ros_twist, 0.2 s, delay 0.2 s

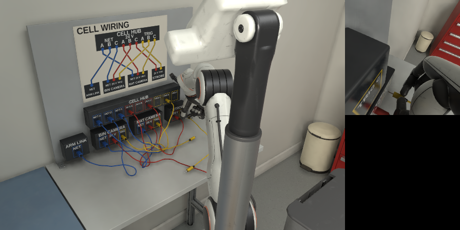R 695 -408 49, 30 16 -94, 3 -99 -15, 0, tips 26 53 154, 26 79 157, 9 64 88, -15 62 79, -32 60 72. Base. Camera -288 468 772, 69 -55 -47, -62 -79 1

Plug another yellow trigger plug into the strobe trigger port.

twist: {linear: {x: 0.018, y: 0.002, z: 0.000}, angular: {x: 0.00, y: 0.00, z: 0.00}}
gripper: {position: 0.000}
thumb: {thumb_x: 0.005, thumb_y: 0.015, thumb_z: -0.012}
index: {index_x: 0.005, index_y: -0.012, index_z: -0.008}
middle: {middle_x: 0.000, middle_y: 0.000, middle_z: 0.000}
ring: {ring_x: 0.000, ring_y: 0.000, ring_z: 0.000}
little: {little_x: 0.000, little_y: 0.000, little_z: 0.000}
cmd_vel: {linear: {x: 0.000, y: 0.000}, angular: {z: 0.00}}
